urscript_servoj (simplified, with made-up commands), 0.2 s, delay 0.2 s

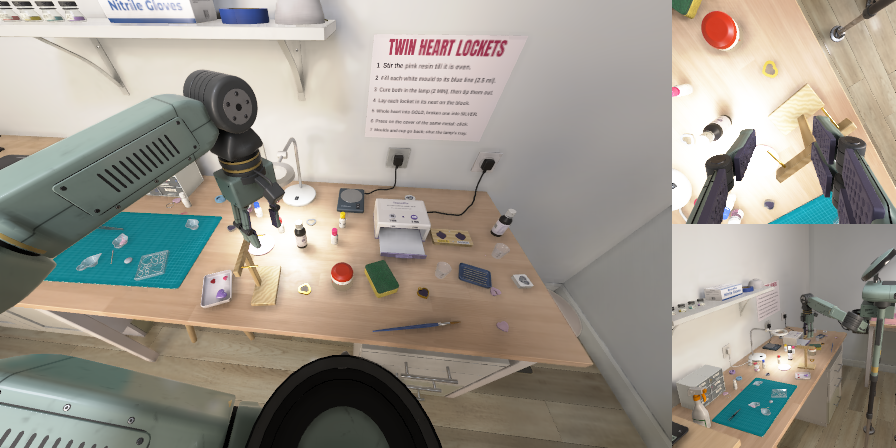R joints -93 110 66 117 61 101 94, 555 183 237, 0 0 -100, -82 57 0, 52. Torso joints 598. Base. Head 4 45. Camera 237 6 580, 70 5 -71, 7 -100 0
servoj([-1.6307, 1.9112, 1.1571, 2.0489, 1.0709, 1.7554, 1.6351])
rq_move(144)
set_torso([0.598])
set_base([0.000, 0.000, 0.0000])
set_head([0.0715, 0.7864])

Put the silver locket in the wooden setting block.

servoj([-1.5581, 1.8520, 1.3072, 1.7526, 1.2443, 1.7707, 1.9076])
set_base([0.000, 0.000, -0.0001])
